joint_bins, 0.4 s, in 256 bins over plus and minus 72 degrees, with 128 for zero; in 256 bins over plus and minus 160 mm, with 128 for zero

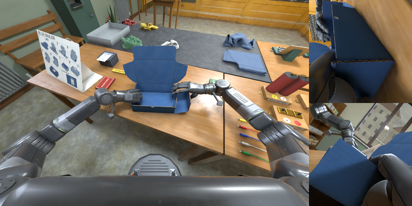R joints 44 46 -50 76 141 -67 -93, 473 -155 59, 4 67 -74, 3 74 67, 96, tips 15 -11 123, 21 105 124, 4 106 125, -13 107 121, -28 104 102. L joints 35 45 -48 107 70 -40 -72, 488 105 23, 65 -16 -75, 13 99 -9, 9, tips 13 -20 124, 20 -44 123, 5 -44 124, -12 -47 121, -28 -49 110. Torso joints 289. Base. Head 0 53. Camera 84 -1 549, 57 0 -82, 0 -100 0

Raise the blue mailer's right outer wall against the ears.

128 127 131 132 132 130 131 255 128 128 128 128 128 128 128 128 128 128 128 128 128 127 129 128 128 128 128 128 128 128 0 128 128 128 128 128 128 128 128 128 128 128 128 128 128 128 128 128 128 128 128 128
